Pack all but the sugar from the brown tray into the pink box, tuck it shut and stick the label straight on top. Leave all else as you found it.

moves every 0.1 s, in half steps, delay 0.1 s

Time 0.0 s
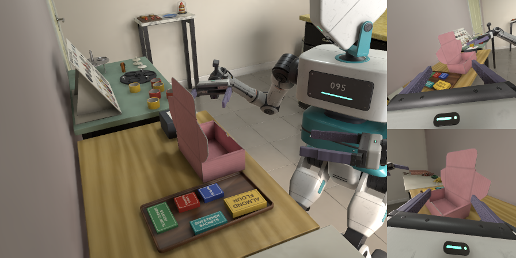C529 R501631524474507404404509526128e578670599 L567622438413507548549518585128e677671418

hold
B499500496
B498500486
B496500472
R501500502 B494500459
L499500502 B492500448
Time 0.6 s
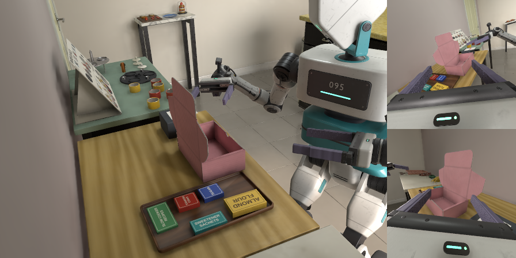C529 R502631533468507405406509532128e583670602 L564622443416507554554518582128e673671417

R501500502 B491501439
B490501433
R501500502 B489501429
B489501428
B490501430
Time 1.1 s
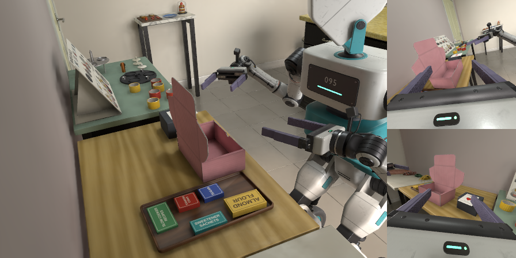C529 R515631569446507416417509555128e609670615 L552622466432507573573518566128e652672413

B491500434
B491500441
B492500450
R499500498 B494500461
L499500498 B497500474
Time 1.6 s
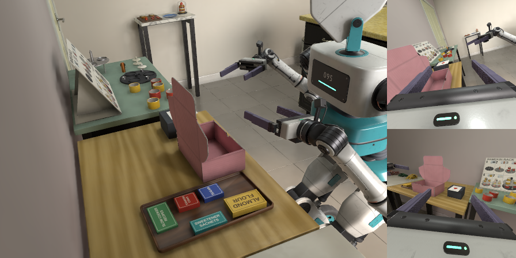C529 R535631598428507431432509572128e638670621 L546622489451507587586518548128e631672415

R498500499 B499500488
R497500497
L501500498
hold
L500500500
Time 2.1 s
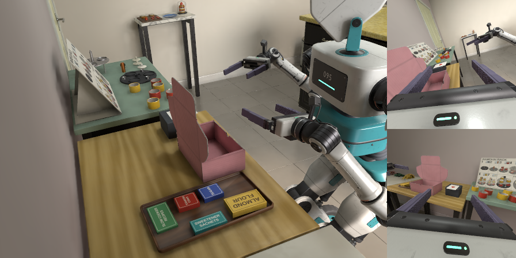C529 R537631601426507433434509575128e643670621 L546622492453507588588518545128e627671415

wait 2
L493502490499494496460
L485506477500488492460
L474508462498480488460
L467512452498472486500
L462514444497468484460
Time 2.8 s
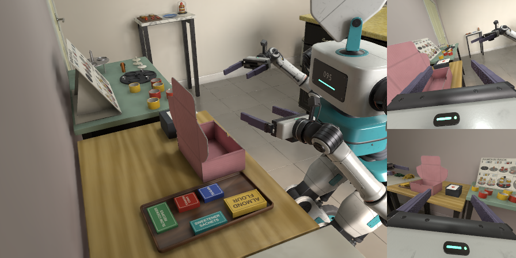C529 R537631601426507433434509575128e643670621 L542623487446510584584513553113e628670413

L462514443497468482463
L462514443497468482500
L464514442499468482500
L463514440499468482500
L463516440496468480500
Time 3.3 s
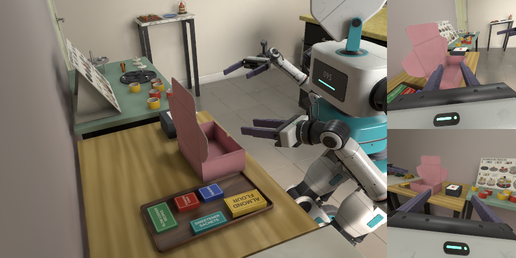C529 R537631601426507433434509575128e643670621 L532627471426523564566502575054e630665407

L466516441496468480500
L468516441497468482500e475486493
L468516441497468482500
L466516441499468482500
L467514439499468482500
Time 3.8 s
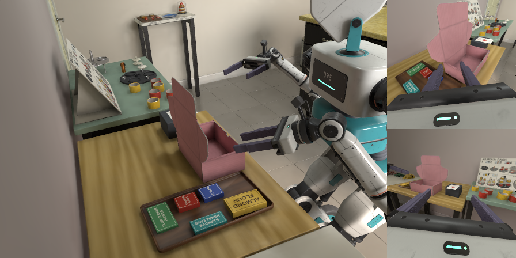C529 R537631601426507433434509575128e643671621 L522632455416539538539494592054e624660404

L469514438497468482500
L469514440497468482500
L470516442497468482500
L470516442496468480500
L471514440496468480500
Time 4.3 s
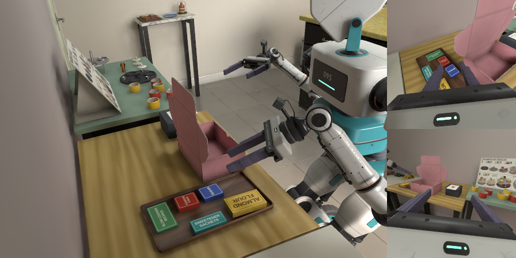C529 R537631601426507433434509575128e643671621 L514636438417554511508492599054e614654403

L471514440497468482500
L472514442499470482500
L473516445499470482500e463462503
L476518447497470482500e472452492
L475526451496474487500e483460491
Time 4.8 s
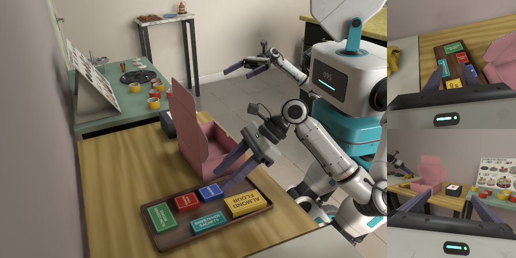C529 R537631601426507433434509575128e643670621 L506640421429569486477496597054e602645404

L475536459497480490500e491474492
L482536474498488494500e502484491
L488528487e507496494
L494514495
hold
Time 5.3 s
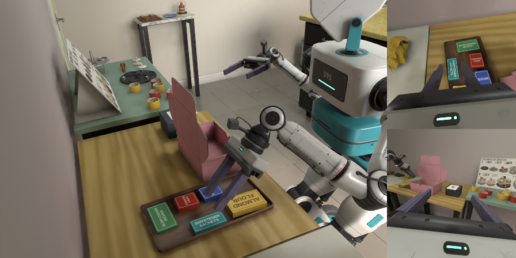C529 R537631601426507433434509575128e643670621 L500648412438574474462500592054e600638402

hold
hold
hold
L495510497
L489522497
L484536494500502500500
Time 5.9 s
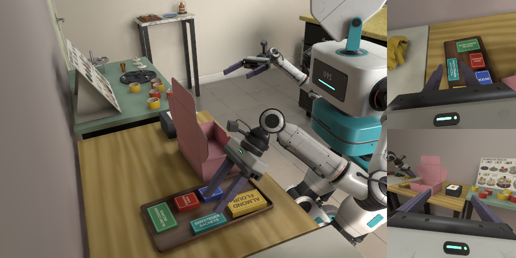C529 R537631601426507433434509575128e643670621 L499650411438574474462500592054e600638402

L481544493
L486544494
L491536498
L496526499
L498514501
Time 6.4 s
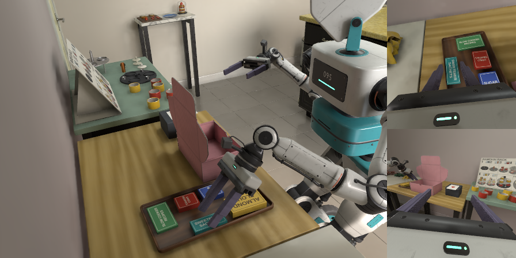C529 R537631601426507433434509575128e643670621 L495660410438574475463500593054e601642403

L500506500
hold
hold
L500500500500500500497
hold
hold
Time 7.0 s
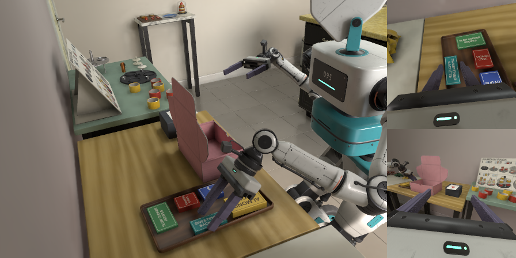C529 R537631601426507433434509575128e643670621 L495662410438574475463500593054e602643403

hold
L500500500500500500497
hold
L500500500500500500497
hold
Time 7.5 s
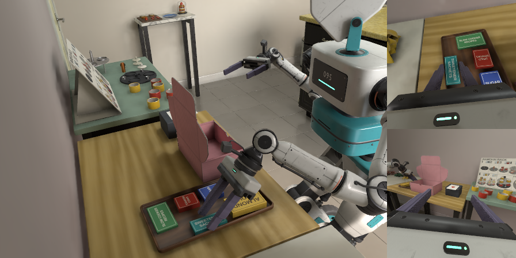C529 R537631601426507433434509575128e643670621 L495662410438574475463500593045e602643403

L500500500500500500497
hold
L500500500500500500497
hold
L500496500
L500490500500500500496
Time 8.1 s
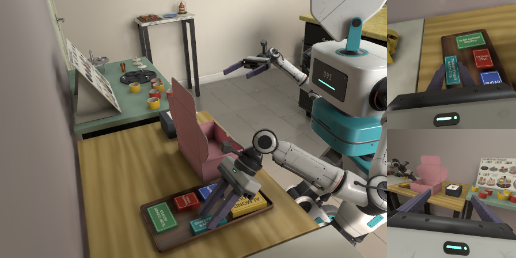C529 R537631601426507433434509575128e643670621 L495662410438574475463500593041e602643403

L505476503500500500509
L510460505
L514448506
L521442508
L521446508
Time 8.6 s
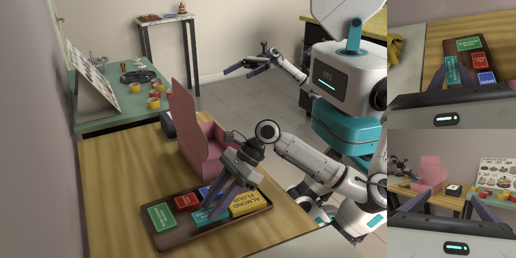C529 R537631601426507433434509575128e643670621 L497654411438574475463500593041e600640403

L516458506
L509472503502500499509
L504488501
hold
hold
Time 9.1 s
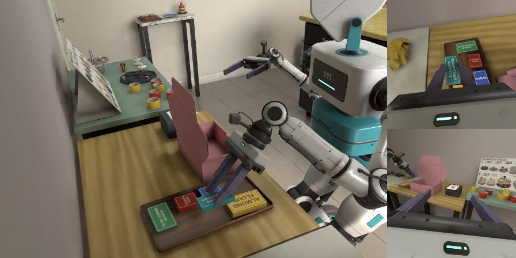C529 R537631601426507433434509575128e643670621 L501644412438574475463500593042e599636402

hold
L510492512
L521484527
L534482550e500482492
L543488573e500464485
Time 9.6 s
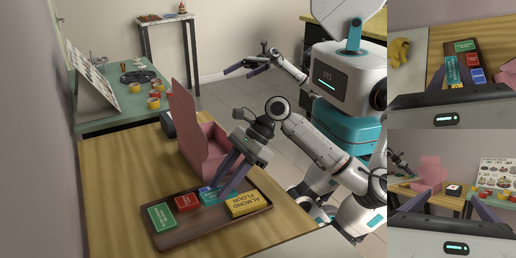C529 R537631601426507433434509575128e643670621 L504642417438574475463500593042e599636402

L543492587e489456493
L537496595e478454503
L526498599e465450515
L514496600e452446529
L502492604e442440545
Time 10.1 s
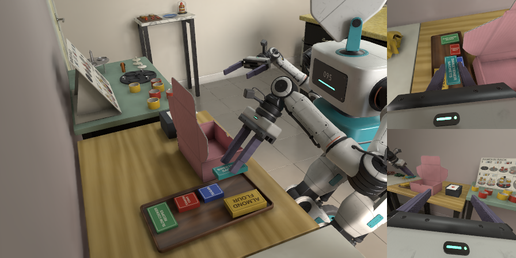C529 R537631601426507433434509575128e643670621 L514640442438574475462500593042e594624401

L494492604e444436550
Re500498500 L485492603e445432560
L476492599e449436567
L469494597500500500500e451454580
L462494597
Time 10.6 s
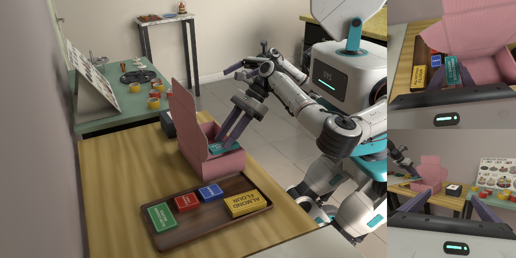C529 R537631601426507433434509575128e643670621 L510638470438574474462500592042e579607417

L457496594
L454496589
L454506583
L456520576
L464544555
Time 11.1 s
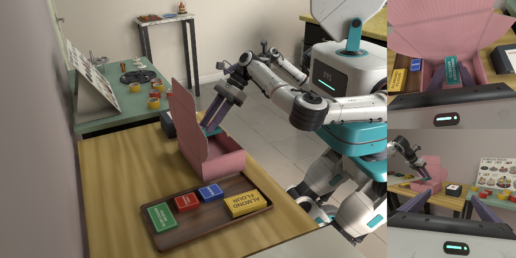C529 R537631601426507433434509575128e643671621 L498639495439575474462501592042e568602442

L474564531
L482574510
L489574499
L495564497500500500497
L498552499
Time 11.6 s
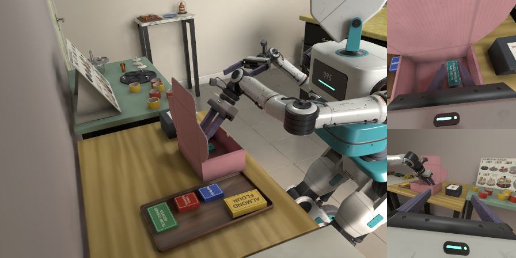C529 R537631601426507433434509575128e643671621 L492657501438574474462500593040e566610451

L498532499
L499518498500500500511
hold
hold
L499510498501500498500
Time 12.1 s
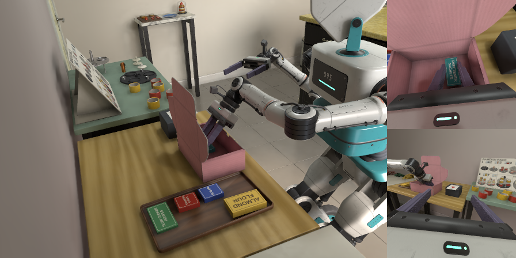C529 R537631601426507433434509575128e643671621 L492662501437573474462500592037e566614451

hold
hold
hold
hold
hold
L505480503
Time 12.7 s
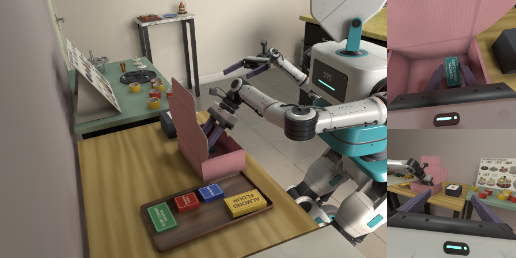C529 R537631601426507433434509575128e643671621 L492663501438574475462500592051e566615450

L512460505
L519436507
L525418505500500500523
L531416491
L535428471
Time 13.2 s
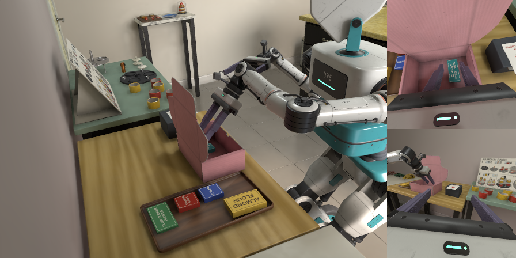C529 R537631601426507433434509575128e643671621 L497647502438574475462500593051e566608450

L538454445499502498500
L540478423e524480413
L537496409501502498500e532478407
L538504405e540490404
L538508405499502498500
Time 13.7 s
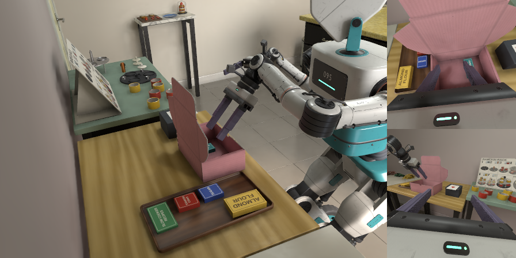C529 R537631601426507433434509575128e643670621 L507639483438575476464500593074e572601431

L538508405499502496500
L538508405501502496500
L539506407501502498500
L539506407499502498500
L536506406499502496500
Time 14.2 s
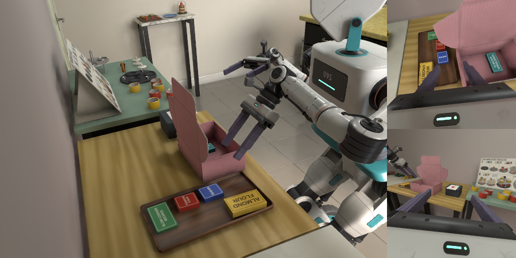C529 R537631601426507433434509574128e643670621 L518640456438576479467500594074e588604406

L536506406501502496500
L536510410501502498500
L526522421499502498500
L516532437499502498500
L505534461
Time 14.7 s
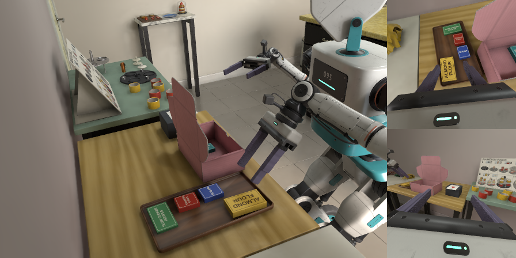C529 R537631601426507433434509574128e643670621 L527644432440577480469500595074e612608389

L496528480
L496516493
hold
hold
hold
L493508498
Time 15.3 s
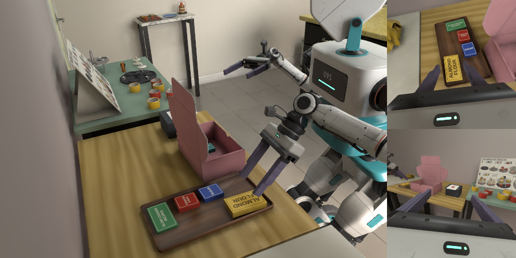C529 R537631601426507433434509575128e643670621 L527649428440577480469500595074e617611387

L489522497500498500500
L484536494
L481544493500498500500
L484542494
L491536498
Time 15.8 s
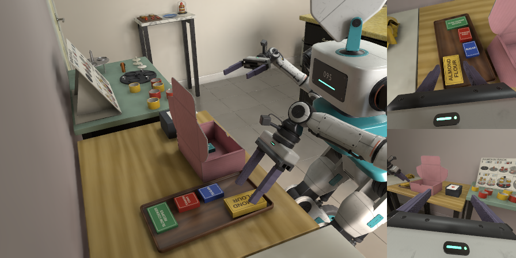C529 R537631601426507433434509575128e643670621 L524656427440577480468500595074e616613388

L496526499
L499516498
L500508500
hold
hold
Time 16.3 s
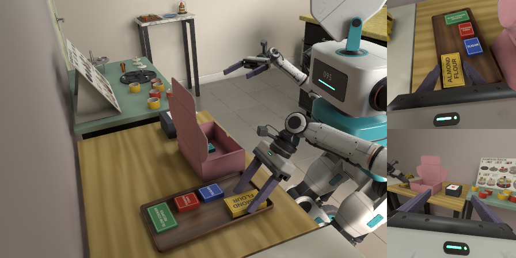C529 R537631601426507433434509575128e643670621 L522663427440577479468500595074e616616388

L500500500500498500497
L500500500500498500496
hold
hold
L500498500500500500497
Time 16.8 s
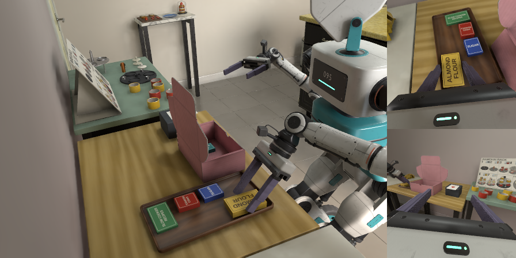C529 R537631601426507433434509575128e643670621 L522663427440577479467500594070e615616388

hold
L500500500500500500497
hold
L500500500500500500497
hold
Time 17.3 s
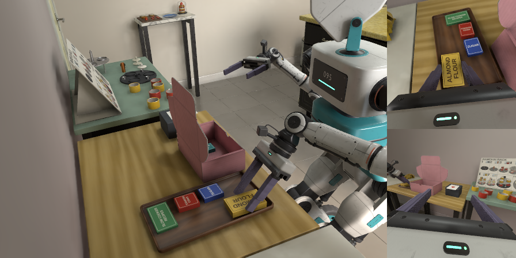C529 R537631601426507433434509575128e643670621 L522663427440577479467500594062e615616388

hold
L500494500
L502484501
L507468502
L511454503
L519444507
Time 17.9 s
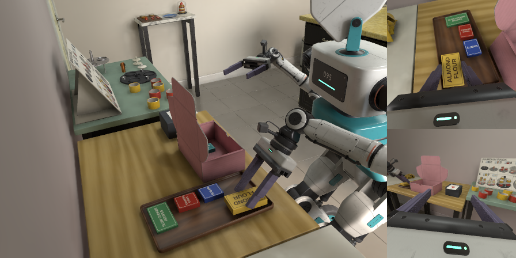C529 R537631601426507433434509575128e643670621 L523659427440577479467500594062e615615388

L523440508
L519450507
L514466506
L507482504
hold
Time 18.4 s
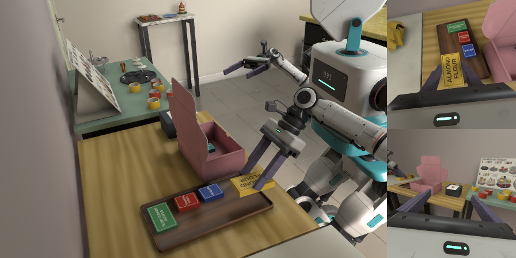C529 R537631601426507433434509575128e643670621 L528645429440577479467500594062e616610388

hold
hold
L497490511e492490502
L492482528
L482478551500498500500
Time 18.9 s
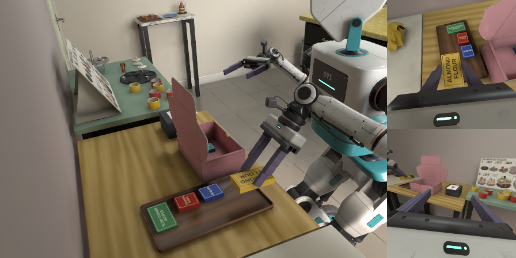C529 R537631601426507433434509575128e643670621 L528643431440577479467500594062e615609388

L470480574
L461486585500498500500
L458492588500496500500
L456492590e420482568
L456492590501498502500
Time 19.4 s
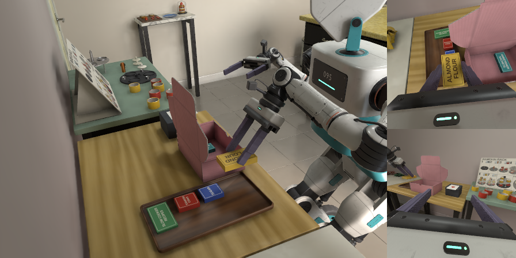C529 R537631601426507433434509575128e643670621 L518639452441578477464500593062e594606401

L456494590
L456496589500498500500
L458506582
L463520570501498502500
L471544549
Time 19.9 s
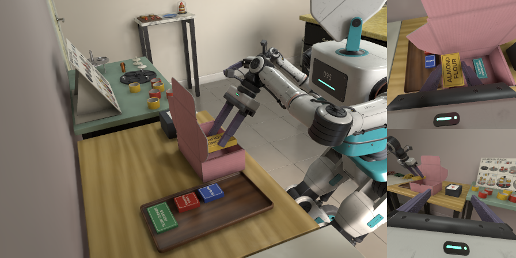C529 R537631601426507433434509575128e643670621 L506639476442578476462501593062e576602423

L478562525
L486572508
L492572500
L498562499
L498546499
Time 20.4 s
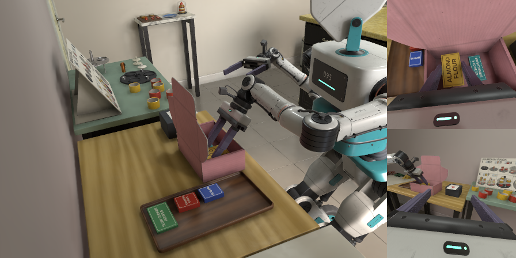C529 R537631601426507433434509575128e643670621 L501657481442577476462500592062e572610430

L498530499
L499516498500500500510
hold
L500502500
hold
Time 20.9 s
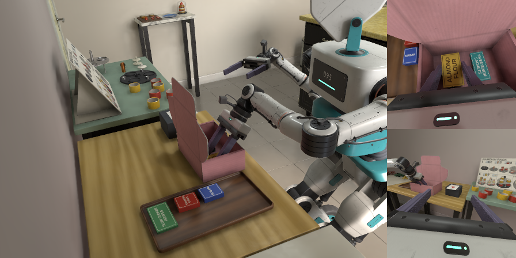C529 R537631601426507433434509575128e643670621 L501663481441577476462500592068e572614429

hold
hold
L507482502
L512460505
L516434506
L523418506500500500460
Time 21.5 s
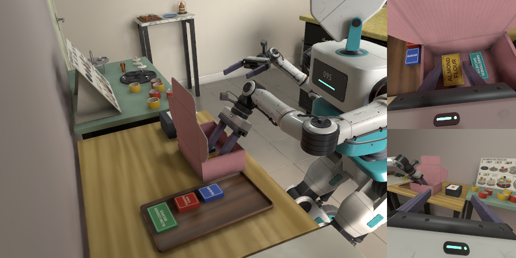C529 R537631601426507433434509575128e643670621 L502659481441577476462500592072e572612429

L524418491500500500460
L521430466500500500460
L513460438
L505486413498500501460e540490432
L502504401499500502476
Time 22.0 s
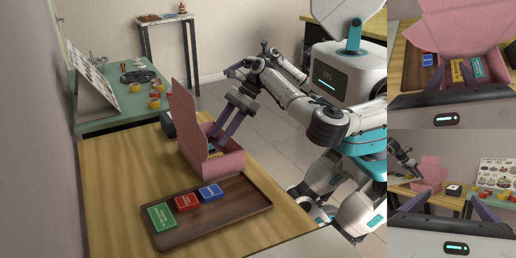C529 R537631601426507433434509575128e643670621 L508640475441577476462500593040e576604423

L499510400
L497514401499500502500
L495516399
L493516400499502502500
L487514402
